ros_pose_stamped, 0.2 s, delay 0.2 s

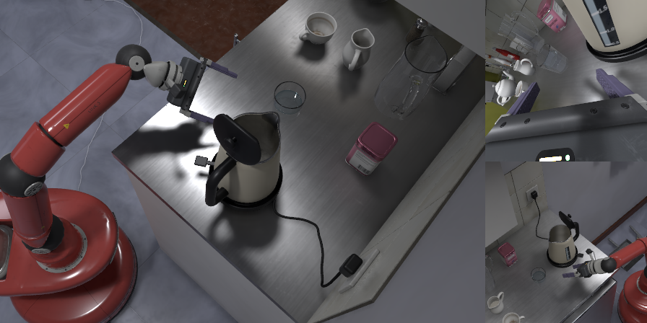R 580 209 1012, 87 -12 -48, -40 -75 -53, 110. Camera 538 -377 1935, 8 41 -91, 100 -6 6
pose: {position: {x: 0.5804, y: 0.2092, z: 1.0116}, orientation: {x: -0.794, y: 0.333, z: -0.493, w: 0.130}}
gripper: {position: 0.1100}

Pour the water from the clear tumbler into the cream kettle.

pose: {position: {x: 0.6378, y: 0.2250, z: 1.0122}, orientation: {x: -0.788, y: 0.101, z: -0.606, w: 0.033}}
